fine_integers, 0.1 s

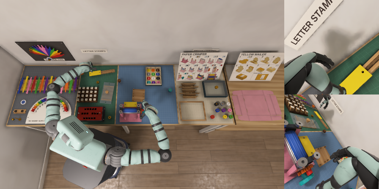R 487 -269 198, 0 0 -100, 77 64 0, 69, tips 13 -1 105, 20 80 105, 5 80 105. L 686 351 122, 0 0 -100, -84 -54 0, 59, tips 12 -3 105, 20 -75 106, 6 -76 105. Base. Camera 136 -381 1420, 34 13 -93, 37 -93 0
48749,-26908,19804,13270,28436,-10,6899,1281,-142,10471,1988,8035,10528,512,8000,10514,68597,35126,12163,27514,-15135,-48,5945,1249,-315,10458,2041,-7482,10556,566,-7559,10509,0,0,0

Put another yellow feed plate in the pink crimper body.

48745,-26929,19801,13270,28438,10,6901,1250,-183,10479,1981,8016,10531,517,8020,10514,68909,34961,8191,27506,-15174,-34,5985,1257,-359,10458,2038,-7468,10557,562,-7578,10511,-3,-14,-1
